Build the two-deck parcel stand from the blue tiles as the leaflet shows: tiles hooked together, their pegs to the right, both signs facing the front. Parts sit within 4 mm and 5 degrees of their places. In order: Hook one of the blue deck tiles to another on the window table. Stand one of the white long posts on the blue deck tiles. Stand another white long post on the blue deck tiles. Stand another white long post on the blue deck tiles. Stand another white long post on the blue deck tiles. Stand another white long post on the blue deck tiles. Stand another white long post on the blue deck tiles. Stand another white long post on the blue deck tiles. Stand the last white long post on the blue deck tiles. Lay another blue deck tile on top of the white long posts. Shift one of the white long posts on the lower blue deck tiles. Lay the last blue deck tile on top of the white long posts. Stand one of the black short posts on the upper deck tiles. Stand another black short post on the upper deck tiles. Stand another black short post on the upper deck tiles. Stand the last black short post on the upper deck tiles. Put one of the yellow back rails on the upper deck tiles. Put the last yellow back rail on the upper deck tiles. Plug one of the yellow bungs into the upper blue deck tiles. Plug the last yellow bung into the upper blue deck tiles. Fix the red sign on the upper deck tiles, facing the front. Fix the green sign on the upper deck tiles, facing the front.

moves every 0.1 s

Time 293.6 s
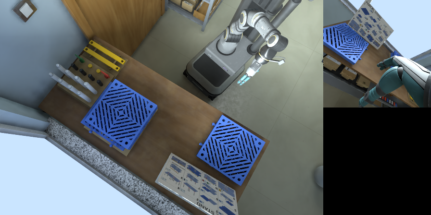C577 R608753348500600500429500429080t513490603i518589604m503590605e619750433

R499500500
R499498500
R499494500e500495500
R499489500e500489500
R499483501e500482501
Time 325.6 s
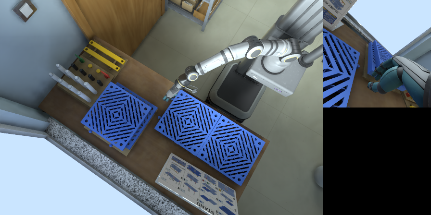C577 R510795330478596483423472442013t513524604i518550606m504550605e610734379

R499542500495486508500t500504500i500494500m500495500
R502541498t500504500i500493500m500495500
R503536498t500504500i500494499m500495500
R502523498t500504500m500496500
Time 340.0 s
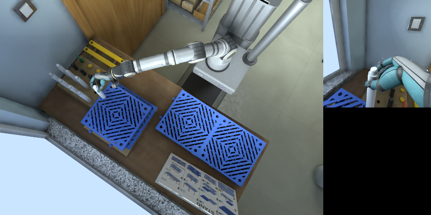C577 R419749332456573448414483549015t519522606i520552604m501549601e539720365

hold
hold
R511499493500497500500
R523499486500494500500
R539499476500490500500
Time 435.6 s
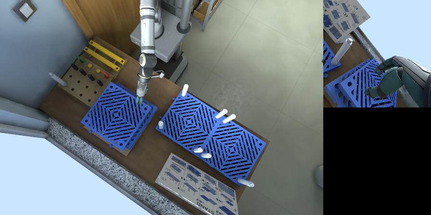C577 R473761324495599488460487409044t513511604i517567605m504568605e485694429

R431501510500512500500
R432501512500511500500
R432501514500511501500
R433501517500512501500
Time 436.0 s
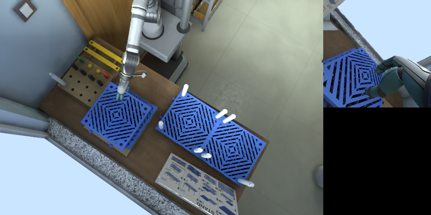C577 R449761328494599489448487415044t513511604i517567605m504568605e482694429

R433501518500512501500
R433501519500512500500
R433501519500511500500
R434501520500511500500
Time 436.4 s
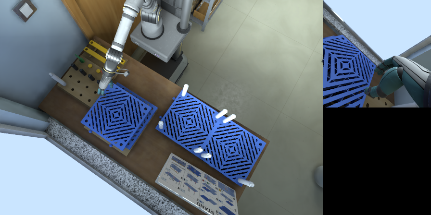C577 R426762334492599490437487423044t513511604i517567605m504568605e478695428

R434501520500511500500
R434501521500511501500
R434501521499511501500
R434501522499511501500
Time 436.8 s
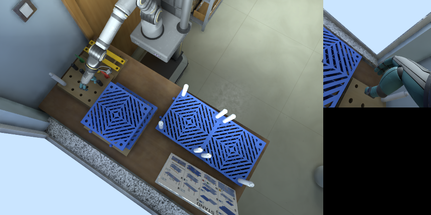C577 R403762341490599491428487432044t513511604i517567605m504568605e472697425

R434501522499510500500
R434501523500510500500
R435501523500510500500
R435501523500510501500
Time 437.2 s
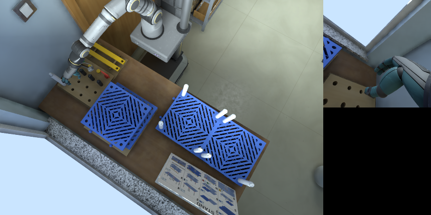C577 R381763348490599492420487441044t513511604i517567605m504568605e463701421

R435501522500510501500
R435501522500510501500
R436502522500509501500
R440503521499509501500
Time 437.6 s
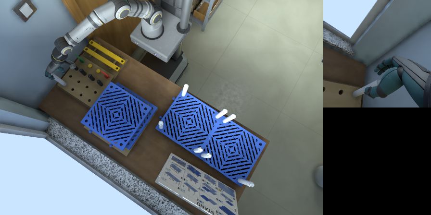C577 R358763356489599494414487451044t513511604i517567605m504568605e451709418

R448506518499508501500
R464514513
R480520507500503501500
R492518503
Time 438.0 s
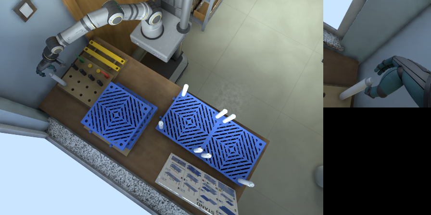C577 R346768360488599494411487456044t513511604i517567605m504568605e442719416

hold
hold
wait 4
R501500500
hold
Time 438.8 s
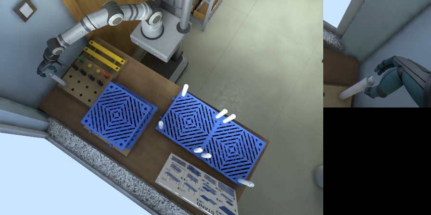C577 R346770360487599494411486457044t513511604i517567605m504568605e441719416

hold
hold
R500506499t500503500i500497500m500497500
R500511499t500509500i500492500m500492500
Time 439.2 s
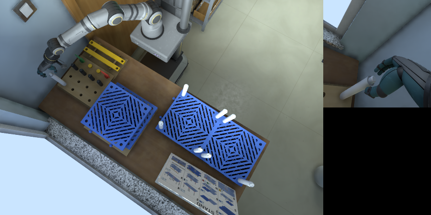C577 R346771360487599494411486457042t513512604i517566605m504567605e441719416

R501516498t500512500i500488500m500488500
R501514499t500512500i500488500m500488500
R500510499t500510500i500495500m500495500
R500505500t500503500i500495500m500495500
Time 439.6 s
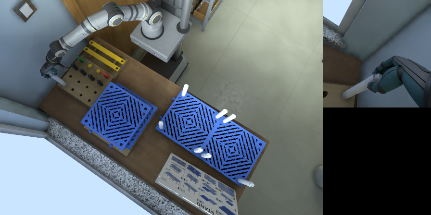C577 R346775359487599494411486457020t513523605i517556606m504556606e441720415

Rt500505499i500495499m500497499
Rt501518493i500485495m500492497
Rt503532485i499479490m500489494
Rm500489495
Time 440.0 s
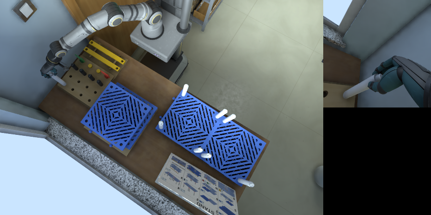C577 R346775359487599494411486457016t513525604i516553605m503555605e441720415

Rt504531485i499479491m501487495
R500498500t502525490i503482494m501490497
R499487500t501521492i500484495
R500473500t500518494i494494498m501487496
